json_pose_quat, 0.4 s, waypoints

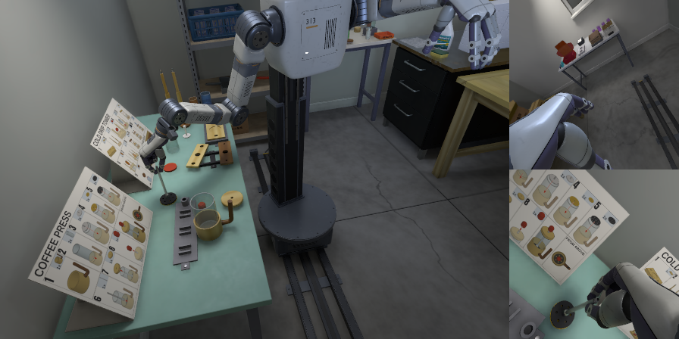R 116 -655 151, 1 0 -100, -12 -99 0, 0, tips 14 38 124, 18 56 125, 7 45 62, -10 43 56, -22 42 51. L 610 -11 544, 0 0 -100, -100 0 0, 96, tips 15 12 123, 21 -106 124, 4 -106 125, -13 -107 122, -28 -104 102. Base. Camera 1015 -647 776, -72 29 -63, 43 90 -8
{"right": {"position": [0.116, -0.655, 0.151], "rotation": [0.002, 0.998, -0.062, 0.005], "gripper": 0.000, "thumb": [0.014, 0.038, 0.124], "index": [0.018, 0.056, 0.125], "middle": [0.007, 0.045, 0.062], "ring": [-0.010, 0.043, 0.056], "little": [-0.022, 0.042, 0.051]}, "left": {"position": [0.610, -0.011, 0.544], "rotation": [0.000, 0.707, -0.707, 0.001], "gripper": 0.096, "thumb": [0.015, 0.012, 0.123], "index": [0.021, -0.106, 0.124], "middle": [0.004, -0.106, 0.125], "ring": [-0.013, -0.107, 0.122], "little": [-0.028, -0.104, 0.102]}, "base": [0.000, 0.000, 0.000]}

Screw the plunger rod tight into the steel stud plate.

{"right": {"position": [0.115, -0.656, 0.146], "rotation": [0.001, 0.860, -0.510, 0.000], "thumb": [0.021, 0.054, 0.119], "index": [0.019, 0.042, 0.120], "ring": [-0.010, 0.044, 0.056], "little": [-0.022, 0.042, 0.050]}, "left": {"position": [0.610, -0.013, 0.544], "rotation": [0.000, 0.707, -0.707, 0.000]}}
